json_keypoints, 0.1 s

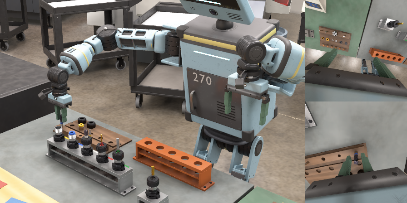R 415 -594 75, 0 0 -100, 1 -100 0, 30. L 457 357 401, -1 0 -100, 0 -100 0, 110. Base. Camera 1644 998 1021, -70 -59 -40, -65 76 0
{"right": {"points": [415.4, -593.9, 195.4, 415.0, -569.1, 75.4, 415.3, -619.1, 75.5]}, "left": {"points": [458.0, 357.3, 521.2, 457.3, 291.7, 401.5, 457.2, 421.7, 400.8]}, "base": [0.0, 0.0, 0.000]}

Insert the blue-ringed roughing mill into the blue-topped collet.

{"right": {"points": [415.4, -593.8, 186.4, 415.0, -569.1, 66.4, 415.3, -619.1, 66.5]}, "left": {"points": [457.7, 357.3, 521.3, 457.1, 291.7, 401.7, 457.0, 421.7, 401.0]}}
